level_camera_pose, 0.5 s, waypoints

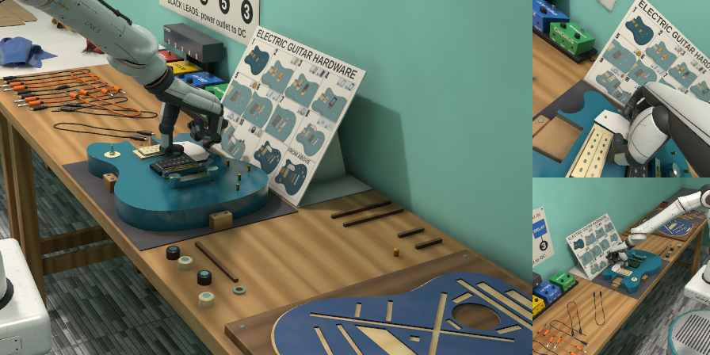R -140 674 1646, 2 100 4, 86 -4 52, 27, tips 23 33 155, 23 100 157, 9 61 100, -14 58 87, -31 56 78. Base. Camera 1520, 1 41 91, 100 -2 0
R465669662502600504586496552027t500500500i500500500m500500500r500500500l500500500 B500500500

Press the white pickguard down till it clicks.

R465667661503600502585496552027t500501500i500499500m500501505r500499506l500500504
